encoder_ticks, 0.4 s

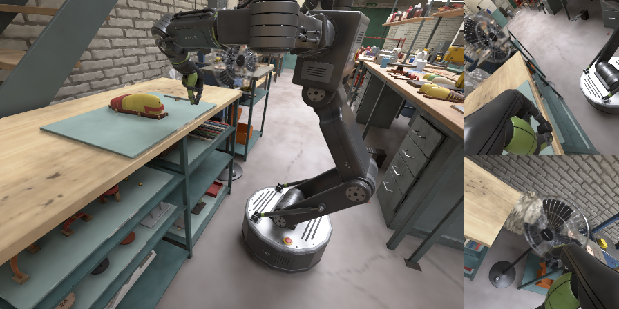R joints 125 87 -77 133 97 -98 47, 318 -323 1164, 1 0 -100, 100 -1 1, 83, tips 15 -2 125, 24 96 125, 6 97 125, -10 40 66, -22 39 60. L joints 68 97 -74 100 127 -77 -80, 319 440 959, -1 3 -100, -21 98 3, 5, tips 16 -33 124, 15 -62 125, 7 -45 63, -10 -43 56, -22 -42 51. Torso joints 414. Base. Camera -181 959 1178, 46 -72 -52, -82 -57 7
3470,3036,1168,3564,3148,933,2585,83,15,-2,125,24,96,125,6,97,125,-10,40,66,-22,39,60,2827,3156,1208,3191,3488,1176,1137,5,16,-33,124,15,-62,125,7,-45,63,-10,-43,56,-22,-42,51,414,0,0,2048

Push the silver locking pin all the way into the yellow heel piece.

3470,3036,1168,3564,3148,933,2585,84,15,-2,125,24,96,125,6,97,125,-10,40,67,-21,39,60,2804,3129,1185,3165,3480,1211,1099,0,20,-66,108,23,-29,107,7,-44,63,-10,-43,56,-22,-42,51,414,0,0,2048
